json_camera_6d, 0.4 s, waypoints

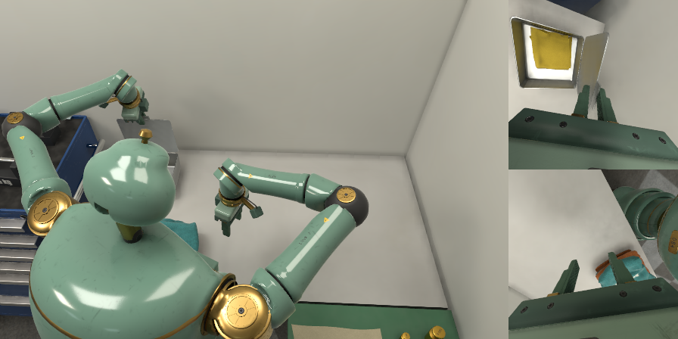R -63 156 1121, -4 67 74, -45 65 -61, 55. L -387 -175 1348, 2 36 93, 5 -93 35, 15. Base. Camera 1131, -1 -68 -74
{"right": {"position": [-0.063, 0.156, 1.121], "rotation": [0.893, 0.357, -0.274, -0.448, 0.651, -0.613], "gripper": 0.055}, "left": {"position": [-0.387, -0.175, 1.348], "rotation": [-0.999, -0.040, 0.033, 0.049, -0.934, 0.355], "gripper": 0.015}, "base": [0.000, 0.000, 0.000]}

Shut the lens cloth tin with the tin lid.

{"right": {"position": [-0.063, 0.156, 1.121], "rotation": [0.893, 0.357, -0.274, -0.448, 0.651, -0.613], "gripper": 0.055}, "left": {"position": [-0.388, -0.156, 1.335], "rotation": [-0.999, -0.036, 0.036, 0.046, -0.941, 0.334], "gripper": 0.015}, "base": [0.000, 0.000, 0.001]}
